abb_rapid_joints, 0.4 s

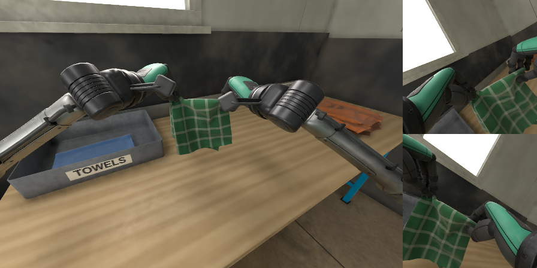R joints 71 41 -46 121 24 -64 56, 609 -63 275, 60 29 -75, 75 11 65, 0, tips 17 41 123, 19 56 126, 5 55 125, -13 49 122, -28 51 110. L joints 77 45 -48 121 28 -62 59, 607 75 305, 62 -30 -72, -73 10 -67, 0, tips 17 -40 125, 20 -54 127, 4 -49 126, -13 -47 122, -27 -49 109. Torso joints 179. Base. Head 0 20. Camera 188 1 444, 85 0 -53, 0 -100 0
T_ROB_R: MoveAbsJ [71.2,41.3,-45.5,120.5,23.6,-63.9,56.5], vmax, fine, tool0;
T_ROB_R: g_MoveTo 0.0;
T_ROB_R: Set_thumb [17.0,40.8,123.1];
T_ROB_R: Set_index [19.0,55.9,125.5];
T_ROB_R: Set_middle [4.6,54.8,124.7];
T_ROB_R: Set_ring [-12.6,48.9,121.6];
T_ROB_R: Set_little [-28.1,51.1,109.5];
T_ROB_L: MoveAbsJ [77.4,45.5,-47.9,120.9,27.6,-62.3,59.1], vmax, fine, tool0;
T_ROB_L: g_MoveTo 0.0;
T_ROB_L: Set_thumb [17.3,-39.7,125.1];
T_ROB_L: Set_index [19.8,-54.1,126.7];
T_ROB_L: Set_middle [4.4,-49.3,125.5];
T_ROB_L: Set_ring [-12.8,-47.0,121.8];
T_ROB_L: Set_little [-27.2,-48.8,109.0];
Set_torso [179.2];
Set_base [0.0,0.0,0.0];
Set_head [0.1,20.2];

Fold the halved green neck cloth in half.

T_ROB_R: MoveAbsJ [71.1,41.5,-45.4,120.7,23.7,-63.9,56.5], vmax, fine, tool0;
T_ROB_R: Set_thumb [20.0,73.2,105.1];
T_ROB_R: Set_index [19.8,35.3,116.1];
T_ROB_R: Set_middle [4.9,44.7,119.7];
T_ROB_R: Set_ring [-12.6,48.8,121.6];
T_ROB_R: Set_little [-28.0,51.0,109.5];
T_ROB_L: MoveAbsJ [77.4,45.4,-47.9,121.1,27.5,-62.5,59.2], vmax, fine, tool0;
T_ROB_L: Set_thumb [17.3,-60.0,117.6];
T_ROB_L: Set_index [19.5,-37.9,120.5];
T_ROB_L: Set_middle [4.7,-44.2,123.1];
T_ROB_L: Set_ring [-12.8,-47.2,121.9];
T_ROB_L: Set_little [-27.1,-48.8,109.0];
Set_base [-10.6,-37.0,6.9];
Set_head [0.1,20.3];
